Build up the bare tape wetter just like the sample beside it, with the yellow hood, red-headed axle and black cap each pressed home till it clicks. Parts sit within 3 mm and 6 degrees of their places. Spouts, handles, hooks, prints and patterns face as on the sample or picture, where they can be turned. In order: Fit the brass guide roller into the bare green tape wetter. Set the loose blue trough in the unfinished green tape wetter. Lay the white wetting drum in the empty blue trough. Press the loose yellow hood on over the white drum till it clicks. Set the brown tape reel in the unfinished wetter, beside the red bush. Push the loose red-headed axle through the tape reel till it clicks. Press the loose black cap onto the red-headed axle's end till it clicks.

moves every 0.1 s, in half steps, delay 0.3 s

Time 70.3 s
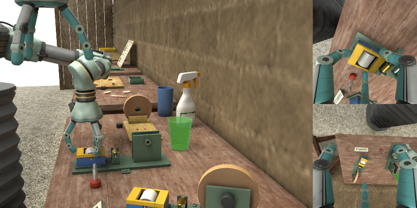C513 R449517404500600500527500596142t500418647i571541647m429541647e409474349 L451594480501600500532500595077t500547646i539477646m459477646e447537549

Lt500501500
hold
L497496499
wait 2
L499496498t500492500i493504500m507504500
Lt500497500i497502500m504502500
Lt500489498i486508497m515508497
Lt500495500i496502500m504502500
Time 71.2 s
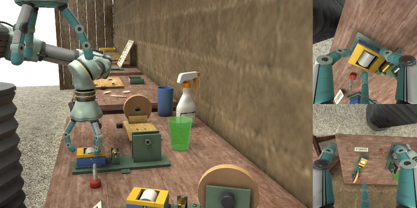C513 R449517404500600500527500596142t500418647i571541647m429541647e409474349 L451593480500600500532500595076t500546646i539477646m460477647e447537549

Li497502501m504502500
Li498501501m502502500
Lt500494499i492504499m508505498
Lt500493499i491505498m509506498
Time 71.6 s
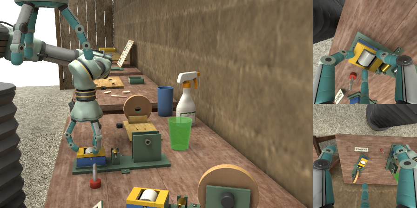C513 R449517404500600500527500596142t500418647i571541647m429541647e409474349 L451593480500600500532500595059t500538646i532481646m468481646e447537549

Lt500493498i490506497m510506497
Lt500492498i490506497m511507497
L498502501t500492498i489506497m512509497
L498512501t500493498i490505497m510509497
L500520500t500494498i491505497m509508497
L500528500t500495499i492504498m508508498
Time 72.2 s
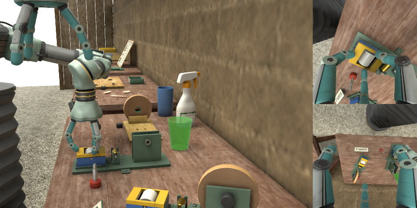C513 R449517404500600500527500596142t500418647i571541647m429541647e409474349 L451593480500600500532500595056t500536646i531483646m470479646e447537549

L501528502i493504499m507507498
L501530502t500492498i490505498m510509497
L501524504t500490498i487506497m512510496
L501514504t500489498i486507497m513511496
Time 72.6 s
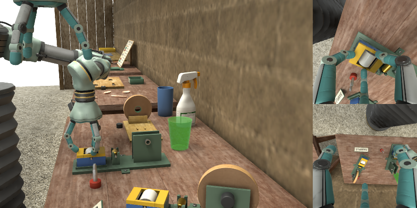C513 R449517404500600500527500596142t500418647i571541647m429541647e409474349 L450594479501600500531500595056t500537646i531483645m470480646e447538549

L501506504t500487497i484508496m516512495
L501504504m516512494
L501502504
L501502502t500488497i485508496m514512495
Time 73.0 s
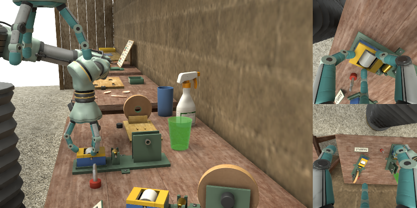C513 R449517404500600500527500596142t500418647i571541647m429541647e409474349 L450594479500600500531499595056t500537646i531483645m470480646e447538549

hold
Lt500490498i486507497m513511496
Li487507497m512511496
Lt500491498i488506497
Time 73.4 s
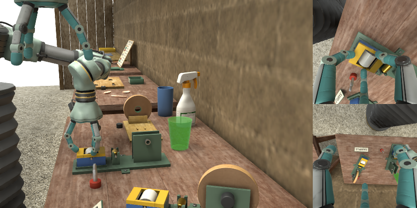C513 R449517404500600500527500596142t500418647i571541647m429541647e409474349 L450594479500600500531500595056t500536646i531483645m470479646e447538549

Li489506497m511510496
L501502502t500497499i494503499m505507498
L501500502t500506500i504497501m495501500
Lt500512500i511493501m488497500
L501498502t500514501i513492501m486496501
L498494501i514492501
L496486500t500503500i507496500m495498500
L498464505i501499500m499499500
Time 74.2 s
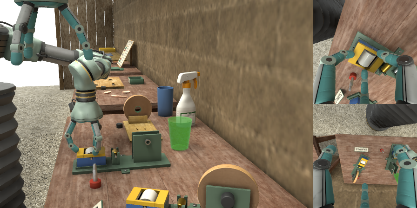C513 R449517404500600500527500596142t500418647i571541647m429541647e409474349 L451594480500600500531500595074t500546646i538478647m461478647e447537549

L500446517500498500500
L510438548500494500500
L519442583500490500500i499501500
L528450616500488500500
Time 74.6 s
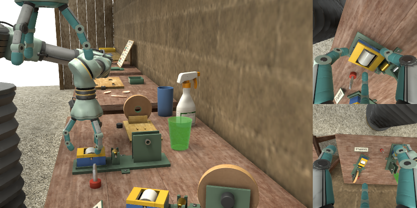C513 R449517404500600500527500596142t500418647i571541647m429541647e409474349 L451590481501600500531500595084t500549646i544475647m457475647e447535550

L533458633500484500500
L534466643500482500500
L535470645500480500500
L535472645500480500500
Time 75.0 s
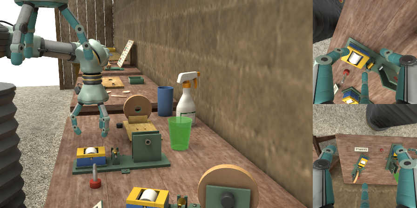C513 R449517404500600500527500596142t500418647i571541647m429541647e409474349 L455581497500600500525500597083t500549646i543475647m457475647e438527565

L537472644502480499500
L537472644502480499500
L535472645502478499500
L536472647500478500500
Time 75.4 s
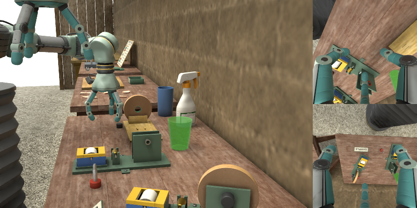C513 R449517404500600500527500596142t500418647i571541647m429541647e409474349 L462577521500600500514500599083t500549646i543475647m457475647e422520579

L536472647500478500500
L536472647502480499500
L535472645502480499500
L534472643501480497500
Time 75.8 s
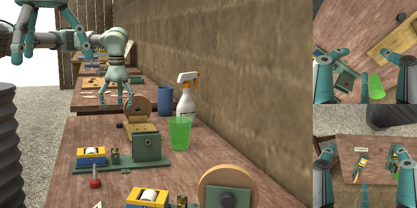C513 R449517404500600500527500596142t500418647i571541647m429541647e409474348 L468573543500600500503500600083t500549646i543475647m457475647e412516585

L533474640501480497500
L529478630502482499500
L528482620502486499500
L525488604502488499500
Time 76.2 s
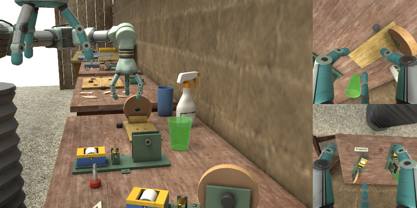C513 R449517404500600500527500596142t500418647i571541647m429541647e409474348 L474569567500600499491501600083t500549646i543475647m457475647e406513588

L522496588502490499500
L516506569502492499500
L510512552
L505512530
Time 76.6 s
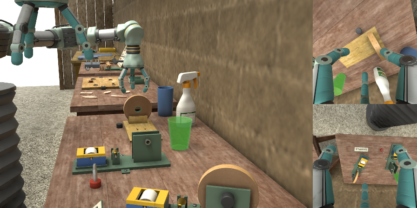C513 R449517404500600500527500596142t500418647i571541647m429541647e409474348 L480567589500600500482500598083t500549646i543475647m457475647e409513586

hold
hold
hold
hold
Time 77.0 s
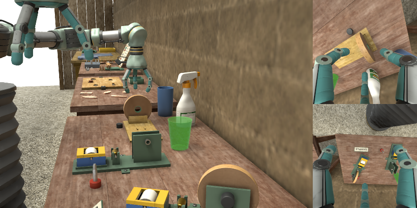C513 R449517404500600500527500596142t500418647i571541647m429541647e409474348 L481569596500600500480500598083t500549646i543475647m457475647e411514585

hold
L499512496500498500500t500496500i496502500m503502500
L499530496t500488500i490506500m510506500
L500546496t500488500i490506500m510506500
L499550496t500488500i489506500m511506500
L499546496t500496500i496502500m504502500
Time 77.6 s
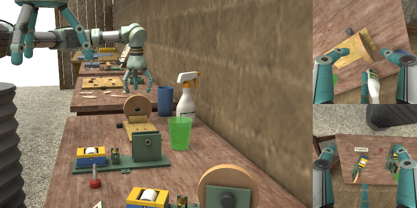C513 R449517404500600500527500596142t500418647i571541647m429541647e409474348 L482570596500600500480500598079t500547646i541476647m458476647e411515585

L497538497t500493498i490505497m510506497
L497524497t500497501i497502500m503502500
Lt500496500i496502500m504502500
Lt500496500i495503499m506503499
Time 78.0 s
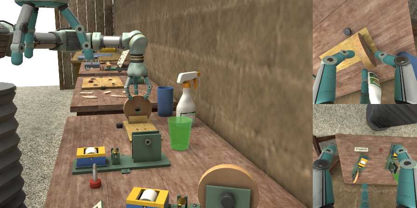C513 R449517404500600500527500596142t500418647i571541647m429541647e409474348 L482579596500600500480500598055t500535646i531482647m469482647e412517585

Lt500486495i481511493m519511492
Lt500497499i496502499m504503499
Lt500504501i505497502m495497502
Lt500492503i497502502m504502502
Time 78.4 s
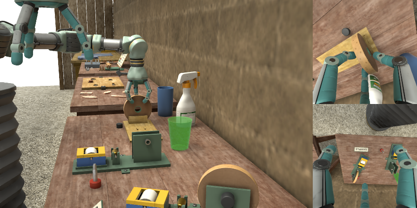C513 R449517404500600500527500596142t500418647i571541647m429541647e409474348 L482581596500600500480500598041t500529646i524486645m476486646e412517585

Lt500491503i496503502m504503502
Lt500491500i495503501m505503501
Lt500495499i498502501
Lt500492497i497503500m502503500
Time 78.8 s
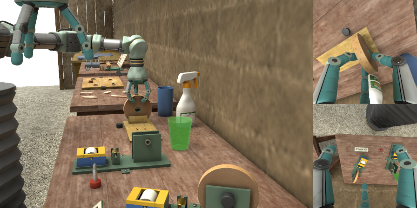C513 R449517404500600500527500596142t500418647i571541647m429541647e409474348 L482581595500600500480500598035t500526646i522487646m479488646e412517585

Lt500490496i496505500m503504500
Lt500489494i495506498m504506499
L497498499t500488494i494507497m505507498
Lt500487493i494508495m505509496
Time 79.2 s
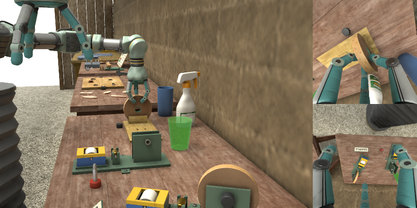C513 R449517404500600500527500596142t500418647i571541647m429541647e409474348 L482581596500600500480500598024t500519648i518489648m482489647e412517585

hold
hold
hold
hold
